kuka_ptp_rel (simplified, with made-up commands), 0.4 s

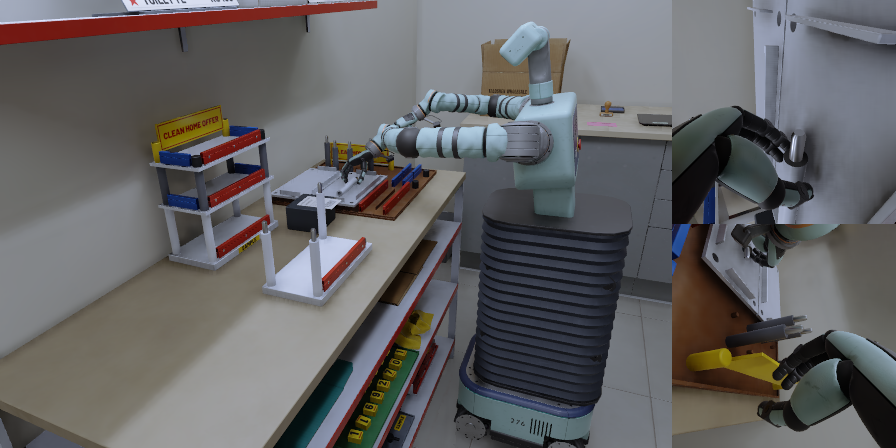R joints 60 70 -40 112 74 -59 15, 590 -217 1002, 49 -13 -86, 58 78 21, 24, tips 13 21 104, 18 57 105, 3 57 105. L joints 94 21 -81 64 79 -119 92, 638 95 927, -3 67 -74, -100 -4 0, 34, tips 13 -16 105, 18 -62 105, 3 -63 106. Torso joints 211. Base. Camera -64 1627 1507, 41 -82 -40, -90 -43 -5

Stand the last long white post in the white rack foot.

L: PTP_REL {A1 -0.01, A2 -0.10, A3 -0.01, A4 -0.23, A5 -0.12, A6 0.17, A7 -0.16}
L: GRIP(22.3)
L: SET_thumb({thumb_x -0.1, thumb_y -7.0, thumb_z -0.1})
L: SET_index({index_x -0.2, index_y 6.0, index_z -0.1})
L: SET_middle({middle_x 0.0, middle_y 6.0, middle_z 0.0})
